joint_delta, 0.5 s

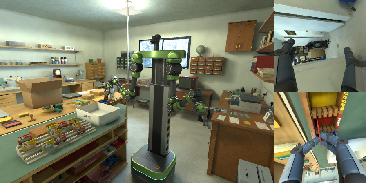R joints 90 9 125 18 -97 -166, 168 -639 134, 36 10 -93, -5 100 9, 0, tips 0 -8 145, 12 7 146, -12 7 146. L joints 56 0 133 0 -101 0, 369 636 196, 55 78 -31, -18 -25 -95, 126, tips 0 75 145, 12 -74 147, -12 -74 147. Torso joints 612. Base. Camera 1413 748 587, -79 -57 -22, -58 81 1

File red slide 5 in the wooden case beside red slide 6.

R497495503496503503500t500509496i500493497m500495498 B500500500
